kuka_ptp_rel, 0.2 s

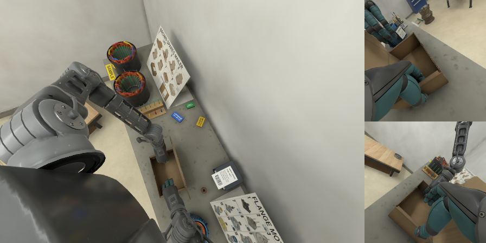R joints 35 34 -115 117 -13 -39 41, 121 37 117, 9 10 -99, 13 99 11, 66, tips 15 7 124, 21 87 125, 4 87 126, -12 88 121. L joints 13 60 -81 104 -120 32 114, 174 234 22, 6 17 -98, 27 94 18, 5, tips 7 -38 122, 21 -57 124, 5 -58 124, -12 -58 121. Torso joints 612. Base. Head 55 69. Camera 192 46 930, 21 30 -93, 82 -57 0

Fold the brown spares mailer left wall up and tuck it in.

R: GRIP(65.5)
L: PTP_REL {A1 -0.03, A2 0.13, A3 0.05, A4 0.15, A5 0.27, A6 -0.11, A7 -0.07}
L: GRIP(0.5)
L: SET_thumb({thumb_x -1.5, thumb_y -0.6, thumb_z -1.3})
